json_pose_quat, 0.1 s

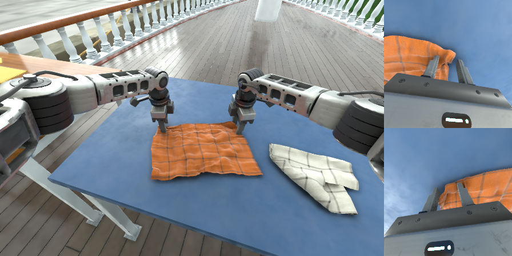R 588 -157 819, 5 0 -100, -98 -17 -5, 44. L 588 130 819, 5 0 -100, 100 0 5, 42. Base. Head 2 45. Camera 121 3 1276, 71 3 -71, 4 -100 0
{"right": {"position": [0.588, -0.157, 0.819], "rotation": [0.017, -0.763, 0.646, -0.019], "gripper": 0.044}, "left": {"position": [0.588, 0.130, 0.819], "rotation": [0.017, 0.708, 0.706, 0.017], "gripper": 0.042}, "base": [0.000, 0.000, 0.000], "head": [0.036, 0.787]}

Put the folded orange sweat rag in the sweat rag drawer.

{"right": {"position": [0.604, -0.157, 0.819], "rotation": [0.022, -0.763, 0.645, -0.024]}, "left": {"position": [0.604, 0.132, 0.819], "rotation": [0.022, 0.708, 0.706, 0.023]}}
